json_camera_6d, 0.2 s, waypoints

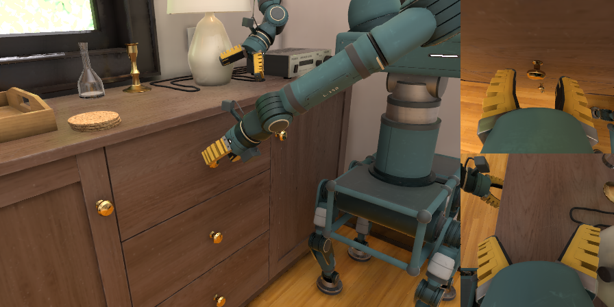R 23 -240 987, -56 81 -18, -78 -45 43, 87. L -24 8 850, -60 49 63, 69 -8 72, 59. Camera 419, -3 -93 -37
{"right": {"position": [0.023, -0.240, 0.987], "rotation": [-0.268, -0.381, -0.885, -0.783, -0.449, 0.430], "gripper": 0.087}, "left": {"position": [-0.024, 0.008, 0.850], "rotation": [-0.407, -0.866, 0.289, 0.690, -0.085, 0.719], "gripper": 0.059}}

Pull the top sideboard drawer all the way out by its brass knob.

{"right": {"position": [0.023, -0.240, 0.986], "rotation": [-0.268, -0.381, -0.885, -0.783, -0.449, 0.430], "gripper": 0.087}, "left": {"position": [-0.026, 0.009, 0.851], "rotation": [-0.406, -0.868, 0.287, 0.688, -0.083, 0.721], "gripper": 0.058}}
